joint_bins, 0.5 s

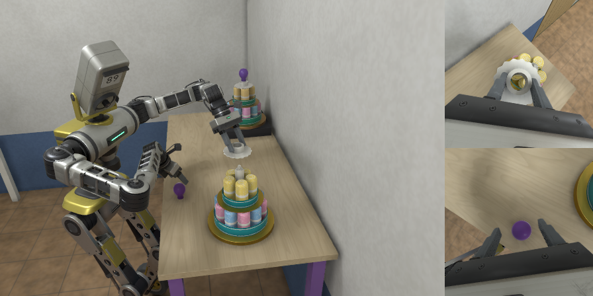R joints 80 6 -96 122 -124 69 49, 268 132 902, 16 47 -86, 95 -33 0, 78. L joints 102 43 -81 100 -97 76 33, 539 131 1102, 51 -25 -82, -45 -90 0, 48. Torso joints 389. Base. Camera 935 -900 1707, -35 80 -48, 92 38 -5

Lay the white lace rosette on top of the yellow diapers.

128 128 128 128 128 128 128 180 122 93 131 87 137 119 88 104 128 128 128 128
